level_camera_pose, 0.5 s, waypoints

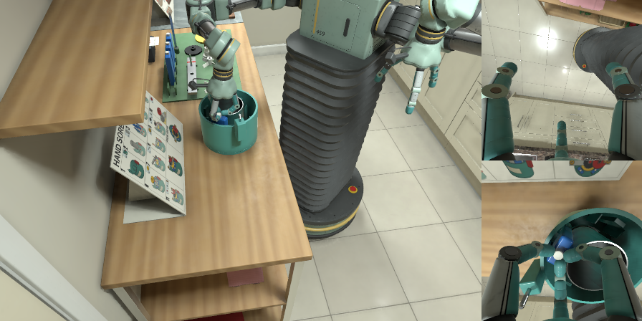R -88 754 868, -12 99 -6, 38 10 92, 12, tips 0 -20 137, 11 6 129, -9 2 130. L 432 581 759, 0 100 0, -74 0 67, 142, tips 0 82 147, 71 -41 147, -71 -41 147. Base. Camera 1780, -2 75 66, 100 3 0
R478688467488599494538510592012t500500500i500500500m500500500 L608645440500600500426500567142t500500500i500500500m500500500 B500500500

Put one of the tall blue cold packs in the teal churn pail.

R478690467489599495538509592000t500514491i489489487m507495494
